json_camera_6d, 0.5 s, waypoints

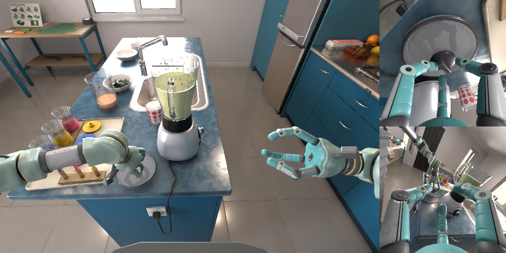R 202 60 447, -98 -14 15, 21 -67 71, 50, tips 0 -33 147, 29 16 146, -29 17 147. L -207 149 708, 3 40 92, -100 -3 4, 38, tips 0 36 146, 15 -11 143, -22 -14 146. Base. Head 0 43. Camera 642, 0 -73 -68
{"right": {"position": [0.202, 0.060, 0.447], "rotation": [-0.002, -0.730, -0.684, 0.207, -0.669, 0.714], "gripper": 0.050, "thumb": [0.000, -0.033, 0.147], "index": [0.029, 0.016, 0.146], "middle": [-0.029, 0.017, 0.147]}, "left": {"position": [-0.207, 0.149, 0.708], "rotation": [-0.044, 0.916, -0.398, -0.999, -0.029, 0.043], "gripper": 0.038, "thumb": [0.000, 0.036, 0.146], "index": [0.015, -0.011, 0.143], "middle": [-0.022, -0.014, 0.146]}, "base": [0.000, 0.000, 0.000], "head": [0.001, 0.750]}

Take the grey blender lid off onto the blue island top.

{"right": {"position": [0.201, 0.060, 0.447], "rotation": [-0.002, -0.730, -0.684, 0.207, -0.669, 0.714], "gripper": 0.050, "thumb": [0.000, -0.034, 0.146], "index": [0.029, 0.017, 0.147], "middle": [-0.029, 0.017, 0.146]}, "left": {"position": [-0.207, 0.125, 0.684], "rotation": [-0.044, 0.915, -0.401, -0.999, -0.029, 0.044], "gripper": 0.050, "thumb": [0.000, 0.028, 0.147], "index": [0.039, -0.020, 0.148], "middle": [-0.024, -0.014, 0.147]}, "base": [0.000, 0.000, 0.000], "head": [0.001, 0.750]}
